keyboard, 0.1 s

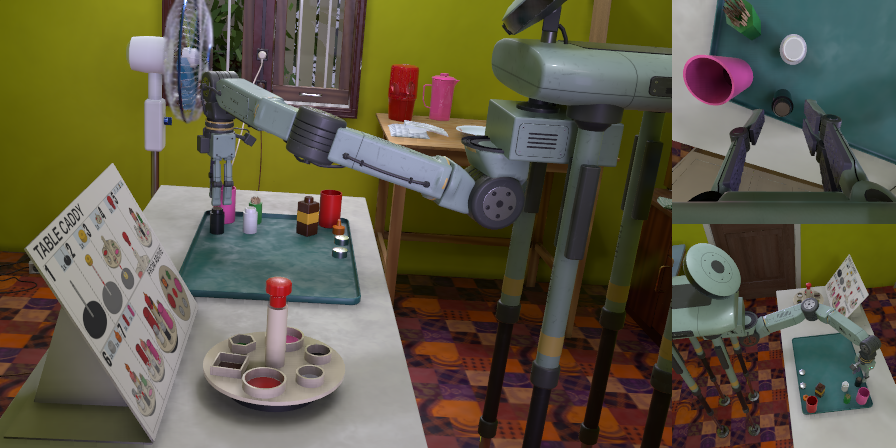R -236 501 1674, 0 100 0, 43 0 -91, 50. Base. Camera 1401, 2 31 95, 100 -7 0

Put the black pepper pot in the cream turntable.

> f8 w1
